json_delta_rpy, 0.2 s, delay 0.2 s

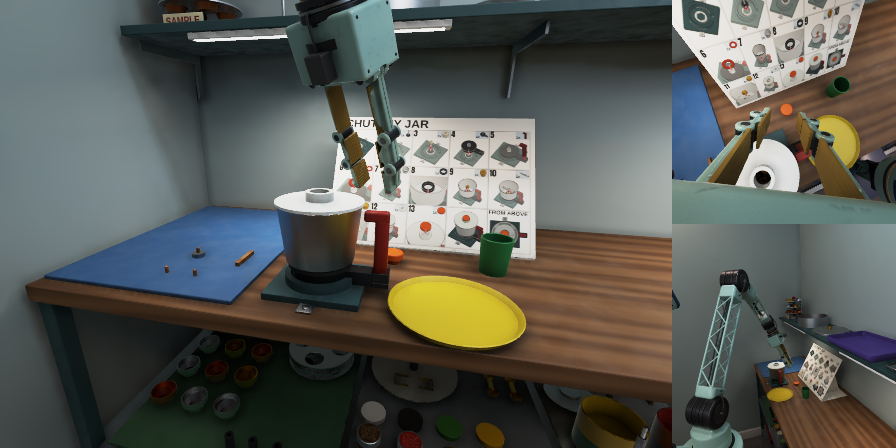R 689 -312 176, -6 -41 -91, -99 13 0, 53. Camera 416 180 266, 55 -78 -30, -81 -58 1

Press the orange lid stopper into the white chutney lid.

{"arm": {"position": {"x": -6.7, "y": -17.0, "z": -32.5}, "rotation": {"roll": 3.6, "pitch": -0.3, "yaw": -0.1}}}
